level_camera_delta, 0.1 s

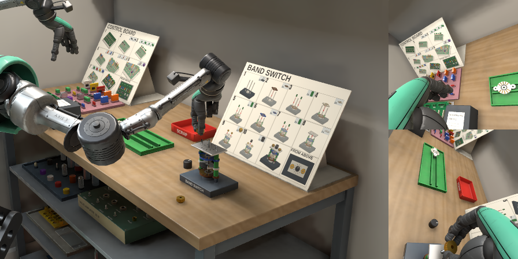R 20 522 1435, -1 100 0, -17 0 98, 13, tips 15 35 124, 23 62 125, 6 64 125, -10 42 56, -22 42 51. L -421 398 1799, 0 100 0, -39 0 -92, 96, tips 15 12 123, 21 -106 124, 4 -106 125, -13 -107 122, -28 -104 102. Base. Camera 1525, 0 34 94, 100 -1 0

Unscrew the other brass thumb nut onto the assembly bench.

R475501481500526500487t501515495i499493497m500492497r499500501l500500500 L499500499 B500500500
